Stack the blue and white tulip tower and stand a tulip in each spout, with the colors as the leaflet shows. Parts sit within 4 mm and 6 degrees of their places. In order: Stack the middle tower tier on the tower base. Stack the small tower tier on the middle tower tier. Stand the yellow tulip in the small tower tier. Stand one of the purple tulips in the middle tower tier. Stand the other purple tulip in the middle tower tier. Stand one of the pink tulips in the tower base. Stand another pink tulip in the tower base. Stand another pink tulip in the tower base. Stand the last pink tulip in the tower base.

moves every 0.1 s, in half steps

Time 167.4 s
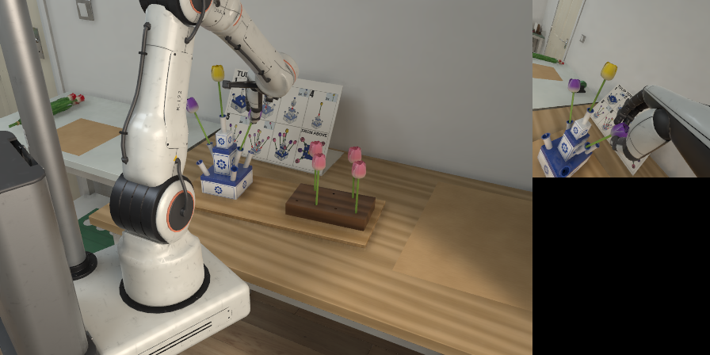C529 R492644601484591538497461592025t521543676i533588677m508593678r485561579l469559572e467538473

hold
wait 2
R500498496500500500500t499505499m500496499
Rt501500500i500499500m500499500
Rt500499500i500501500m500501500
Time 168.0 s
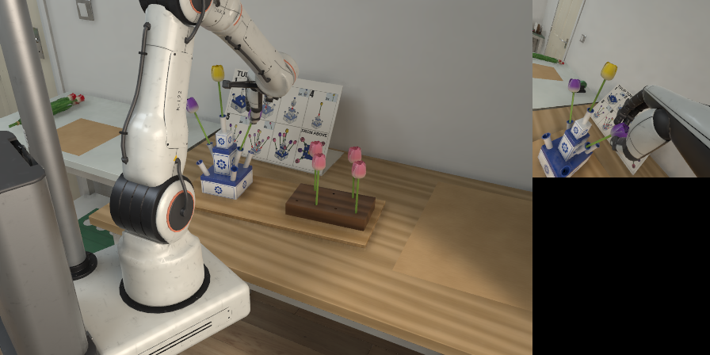C529 R492643601484591538497461592027t522542676i533588677m508593678r485561579l469559572e467538472

Rt500499500i500502500m500502500
Rt500498500i500503500m500502500
Rt500497500i500504500m500503500
hold
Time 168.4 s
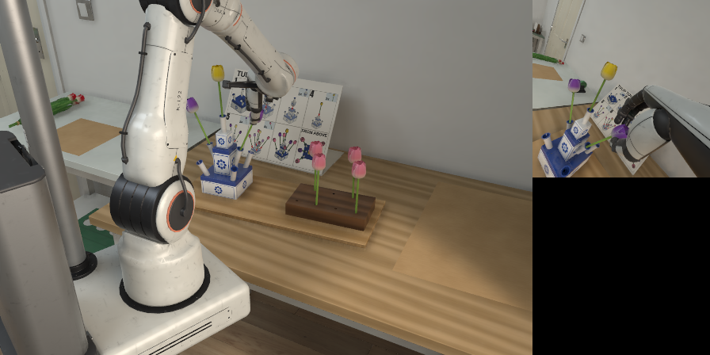C529 R492643601484591538497461592032t521540676i533591677m509596678r485561579l469559572e467538472

Rt500497500i500504501m500501500r500497504l500500503
Rr500497509l501497507
Rt500498500i501503500r500497509l500498505
Ri501502500r500499504l501498507
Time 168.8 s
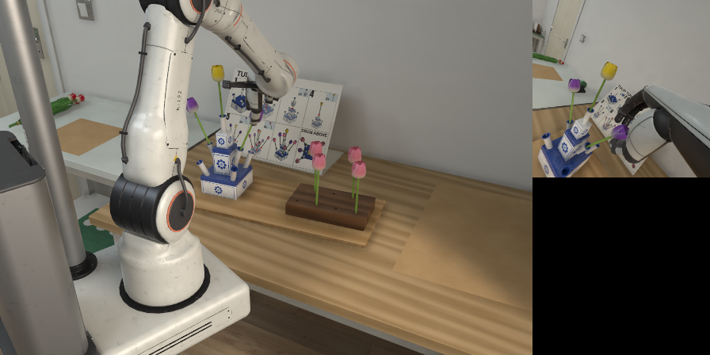C529 R492643601484591538497461592037t521537676i534595678m509597678r486557588l469557578e467538472

Rr500500503l501499506
Rr500500503l501498504
Rl501500502
Rr500500503l501500501
Rr500500503
hold
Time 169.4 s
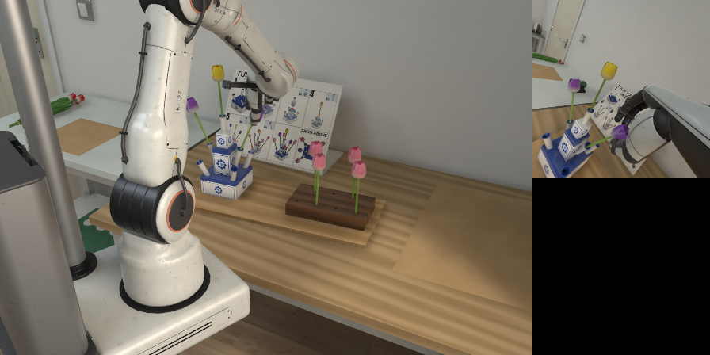C529 R492643601484591538497461592038t521537676i534596678m509597678r486557592l470556584e467538472

R501498497
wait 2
R508478493t500497500i500503500m500503499
R517458490t500495500i500505500m500504499
R524444486m500504500
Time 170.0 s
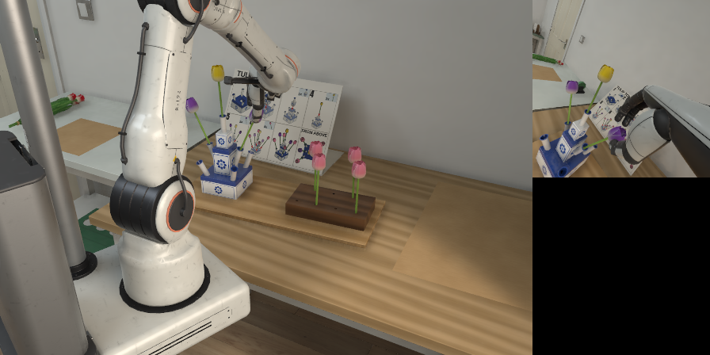C529 R494639600485591538497461592043t521534676i534599678m509599677r486557594l470556584e467538470

R529446482500502500500
R540456473497506499500t500497500i500503500m500503500
R550474463496510500500
R565494452495516498500
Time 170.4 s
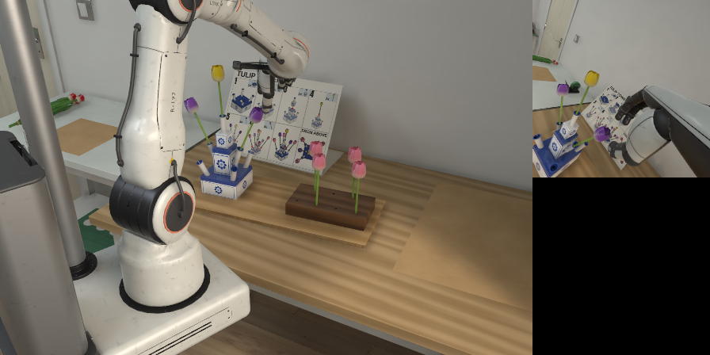C529 R502631595486592537501462593051t521530676i534603678m509603678r486557594l470556584e465536465

R570512445493520499500
R571528442490522499500
R572536444490522499500
R570544445492522498500
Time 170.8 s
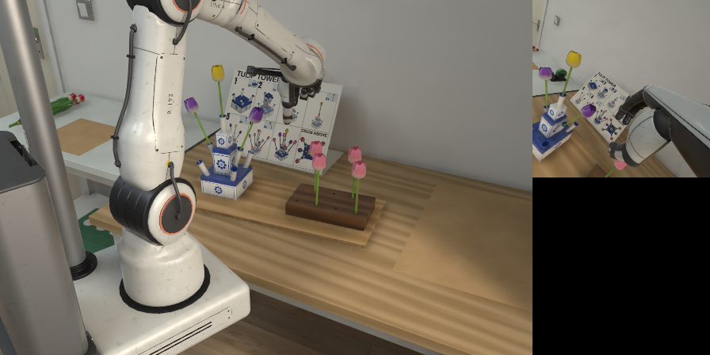C529 R516635585491593534514467593052t521530676i534603678m509603678r486557594l470556584e465535461

R566548447491522496500
R558548452492520498500
R550548458492518498500
R537544468494512497500
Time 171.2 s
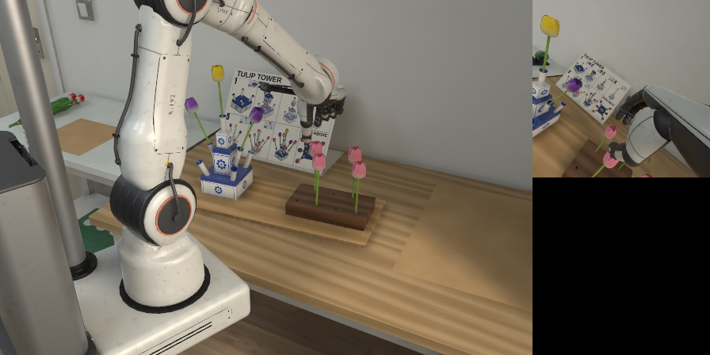C529 R531646573497595530529472591052t521530676i534603678m509603678r486557594l470556584e468536462

R526540476496508497500
R515532485
R507524492
R501510497
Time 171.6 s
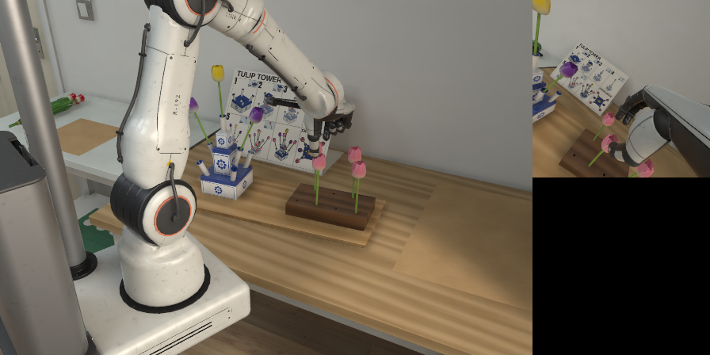C529 R535654570499596528532474591052t521530676i534603678m509603678r486557594l470556584e471537464

R499502498
hold
hold
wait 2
R500512496
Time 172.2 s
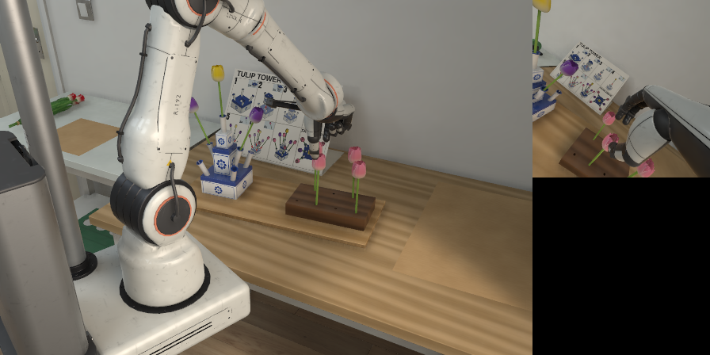C529 R535654570499596528532474591052t521530676i534603678m509603678r486557594l470556584e472537464

R499526494
R499536494
R500536496
R500532496
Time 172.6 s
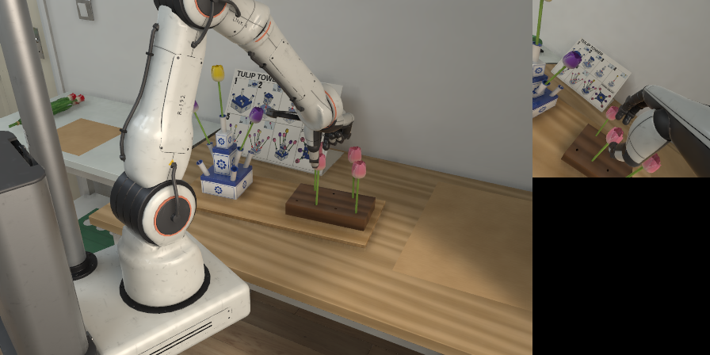C529 R535661569499596528532474591052t521530676i534603678m509603678r486557594l470556584e475539467

R498526497t500503500i500498500m500498500
R499516498t500509500i500492500m500492500
R499508498t500512500i500488500m500489500
Rt500511500i500488500m500489500
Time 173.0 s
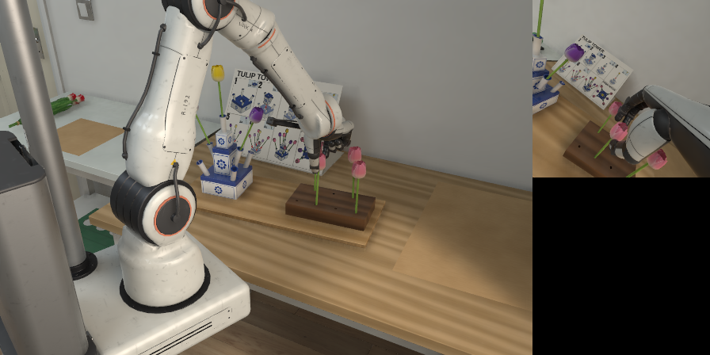C529 R535666569499596528532474591037t521537676i534596678m509596678r486557594l470556584e477540469

Rt500509500i500490500m500490500
R499498498t501501499i499500499m500500499r500500499
Rt501506498i499500499m500498498r500501496l500500497
Rt501510497i499499499m500498498r500500496l501500496
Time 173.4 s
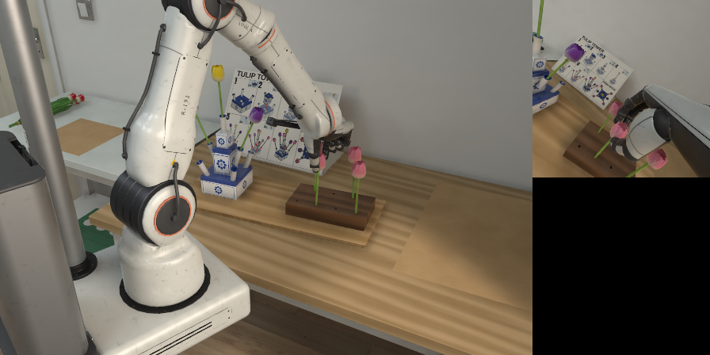C529 R535666569499596528532474591029t522541676i533591677m509593677r486557592l470556584e477540469

Rt500506498i500498499r500500496l501501496
R501494497t500507499i500496500m500495499r500500496l501501496
R501476497r500501496
R499452498r500501496l500501497
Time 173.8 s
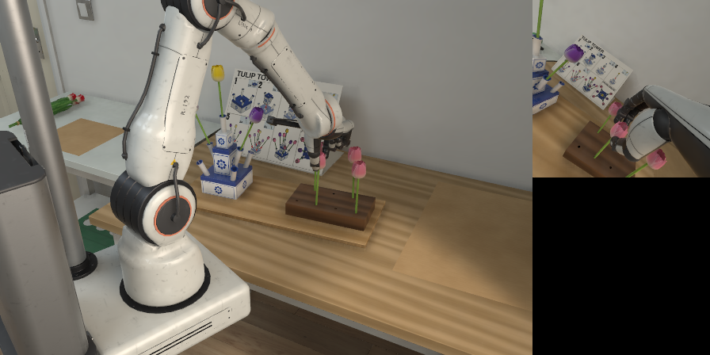C529 R535664569499596528532474591028t521542676i534590678m509592678r486557587l470557578e476539468

R497438499t500509498i499496499m500494498r500501496l500501497
R494434506500498500500t500508498i499497499m500495499r500501496l500501497
R483436523498496501500t500510497m500494498r500501496l500501497
R472442541496494500500t500508498m500495498l500501497
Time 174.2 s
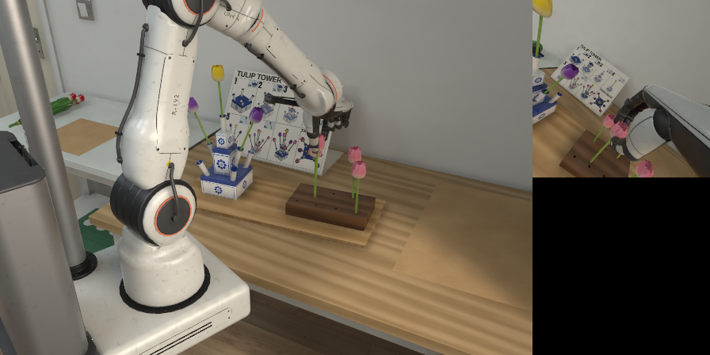C529 R534650571499596528531474591027t521542676i533590678m509592678r486558582l469558575e470536463

R463448553490492499500t501510498r499502498
R457454558489490497500t501511498i500496499m500494498
R451458564489486497500t501510498i500497499r499502499
R447464564487484498500t500508498m500495499r500502499
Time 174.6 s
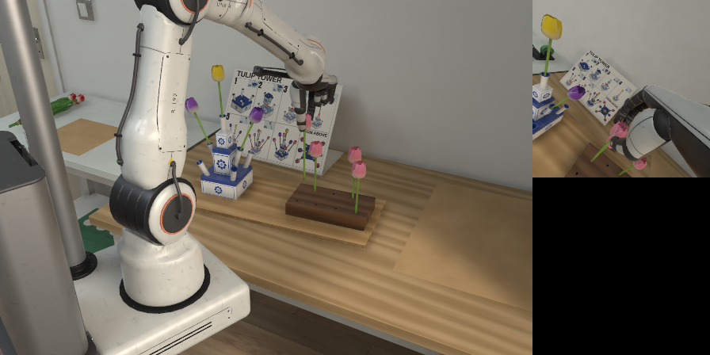C529 R525641584499598520523481595027t521542677i534589678m509592678r486560580l469559573e467536465

R442466569486484499500t501509497m500494498
R435468576485484497500t500508498m500495499
R433470577485484497500t501510497m500494498
R430472576485482497500t501509498m499495498
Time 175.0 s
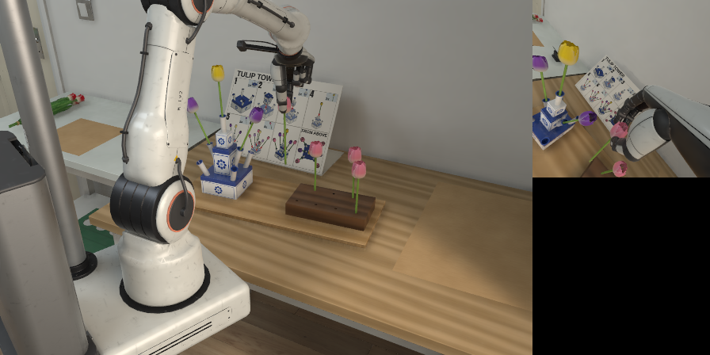C529 R511634600499600507511493599027t521542676i534589678m509592678r486561580l469559572e468539475

R428476577486482496500t501510497m499494497
R426482576486482496500t500508498i499498499m500495498
R421484576485482497500
R420486575485482497500
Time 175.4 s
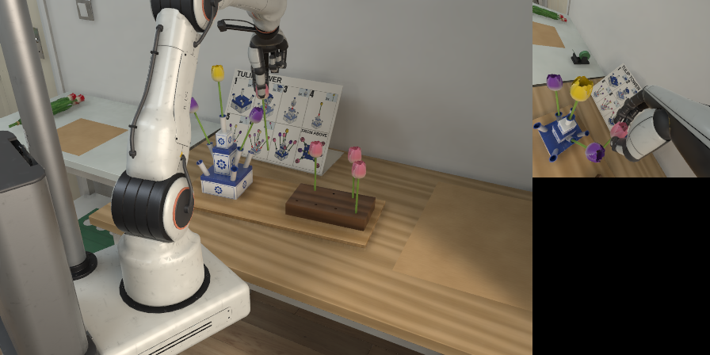C529 R495630617501600494498506600027t521542676i533590677m509592677r486561580l469559572e468547491

R421490572489486497500i500498500
R418494571495490498500
R418498567497494499500t501509498
R418502562t501510498i499497499m499494498
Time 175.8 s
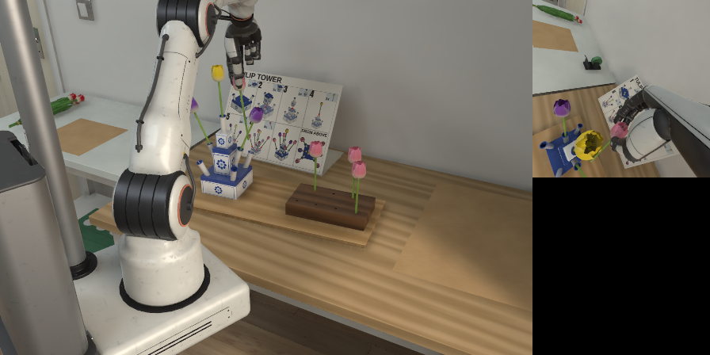C529 R478630633504599487490514599027t521542676i534590678m509592678r486561580l469559572e464558507

R415506561t500509498m499495498
R417512556t500510498m500494498
R425516547t501512497i500496499
R437520535m500493498
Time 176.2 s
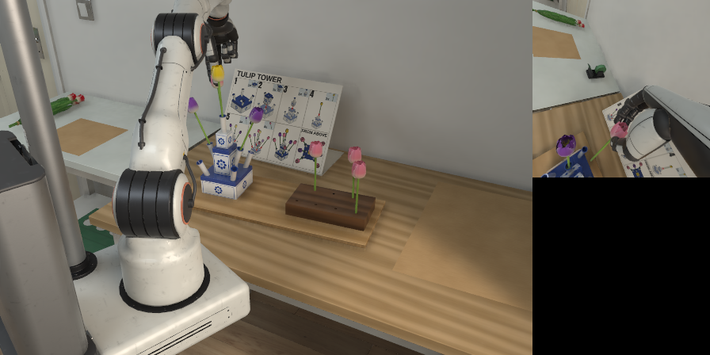C529 R460633645504599486490514598027t521542676i533589677m509592677r486561580l469559572e458571518

R454520521
R471522509
R488518500t501511497
R498514492t500509498i499498500m500495498
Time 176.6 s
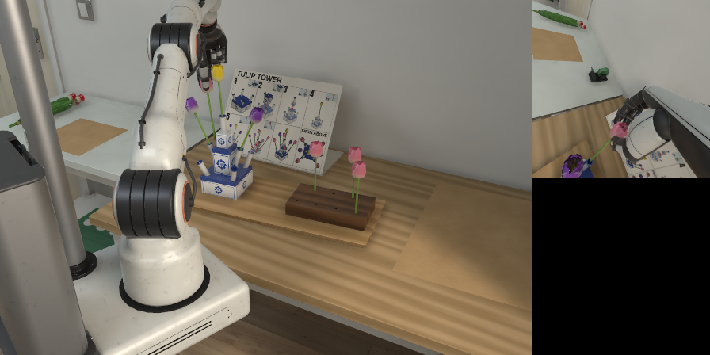C529 R453638649504599487490513599027t521542676i534589677m509592678r486561580l469559572e455575521

Rm500494498
R500500496
hold
hold
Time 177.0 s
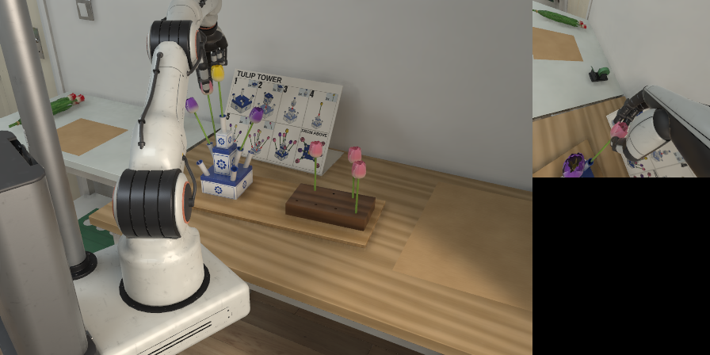C529 R453639649504599487489513599027t521542676i534590678m509592678r486561580l469559572e455574520

hold
R500502496
R501508497503500501500
R503510496
R502508495502498499500
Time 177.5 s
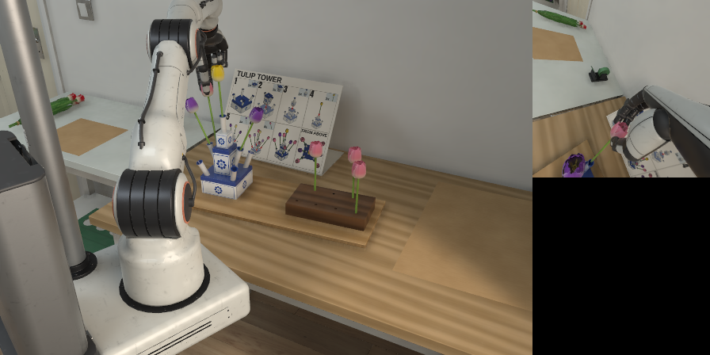C529 R453641649504599488489512599027t521542676i534590678m509592678r486561580l469559572e455573520

R502510492
R501514490
R502520487
R500526488499500498500
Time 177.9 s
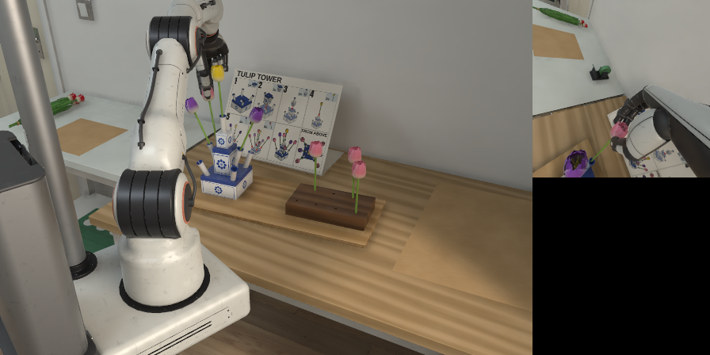C529 R454643648504599489489512599027t521542676i534590678m509592678r486561580l469559572e456571518

R498530488496500497500
R495532491494500497500
R494530494494500497500
R495524496494500497500
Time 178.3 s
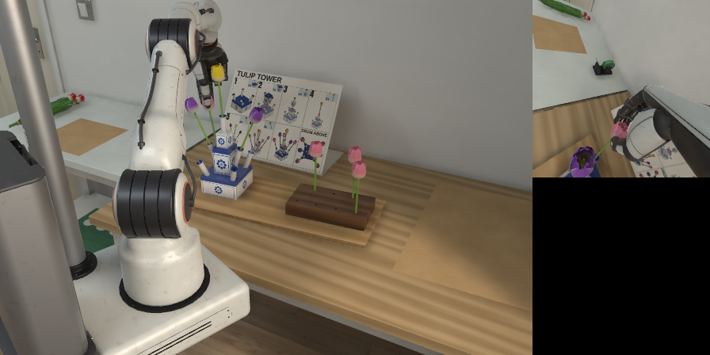C529 R453651646506599485489516598027t521542676i534590678m509592678r486561580l469559572e455573520

R499518494
R500510496
R500504496
R500502496
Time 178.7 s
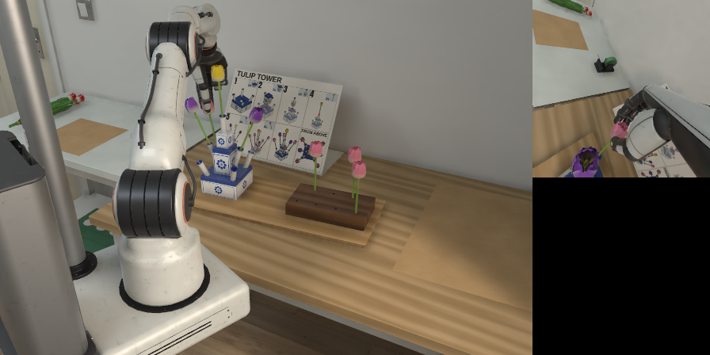C529 R453654645507598483489518598027t521542676i534590678m509592678r486561580l469559572e455574521

Ri500497499
Rt501511498i500496499
Rt501509498i500497499m500495498
Rt500503500i500499500m500498500
Rt500499500i499501500m500501500
Rt500498500i499502500m500501500
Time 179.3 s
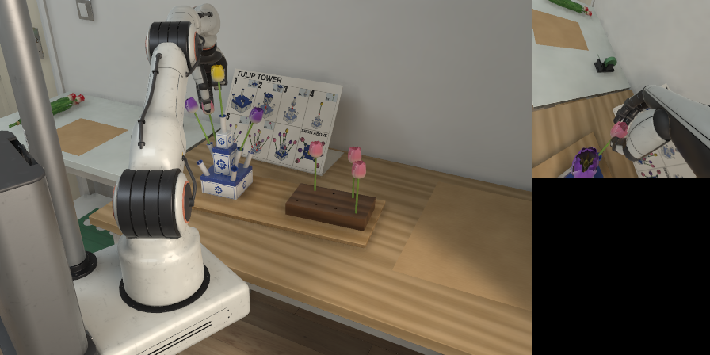C529 R453654646507598483489518598028t521541677i534590678m509593678r486561580l469559572e454574521

Rt500498500i500502500m500502500
Rt500498500i500503500m500502500
R501496497500500500500t500497500i500503500m500503500
Ri500504500m500502500r500499502l500499502
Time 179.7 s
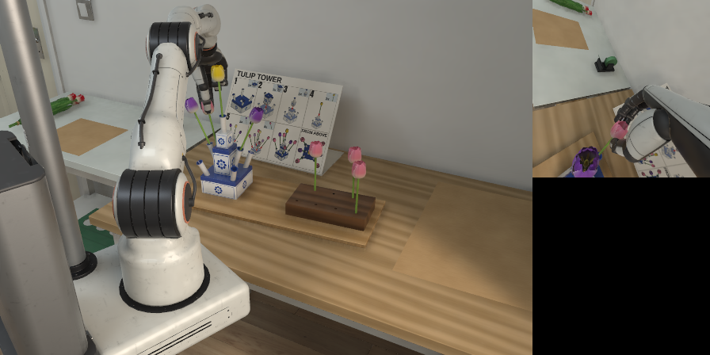C529 R453655645507598483489518598035t520538677i533594678m509596678r486561580l469559573e455575521

Rr500500505l500499505
Rt501499500r500498505l500498504
Rr500497509l501498508
hold
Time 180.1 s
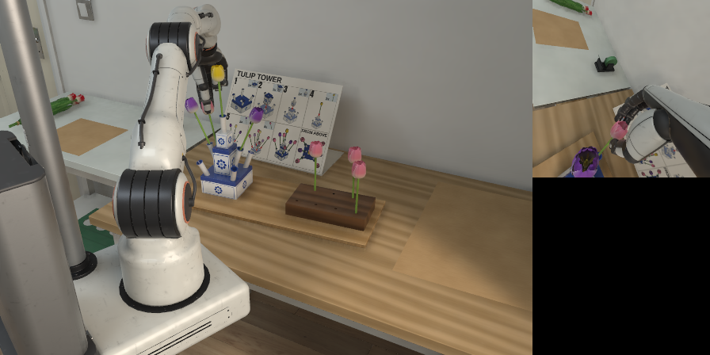C529 R453655645507598483489518598038t521537677i534596678m509596678r486558588l469556580e455575521

Rr500501505l501501504
Rr500500503l501500502
Rr500500503l501500502
R499494498t500497500i500503500m500503500r500499502
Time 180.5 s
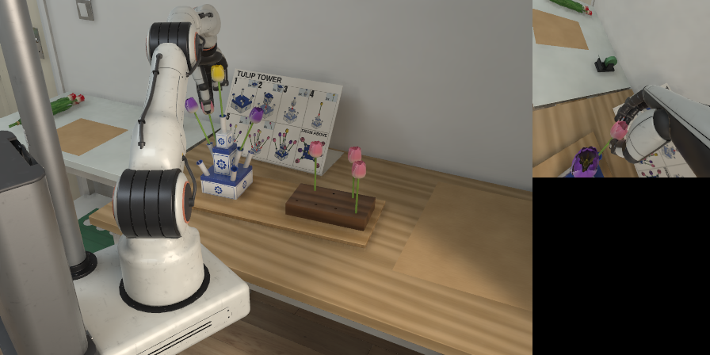C529 R453655645507598483489518598038t521537677i534596678m509596678r486558592l470556583e455575521

R496480505t500495500i500505500m500505500r500499501l500499501
R492466511
R491462512
R494466510
